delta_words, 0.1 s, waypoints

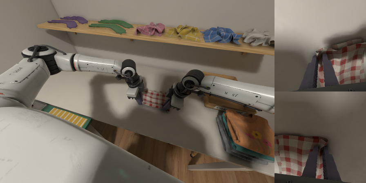R 167 483 292, -16 98 13, -30 8 -95, 13. L 21 483 333, 22 98 2, 28 -8 96, 14. Base. Head 24 49. Camera 1280, 0 76 65, 100 0 0

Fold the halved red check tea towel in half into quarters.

R right 2 down 3 away 2 tipaway 0 close 7 L right 1 down 2 away 2 tipnear 1 close 3 B500500500 E499500
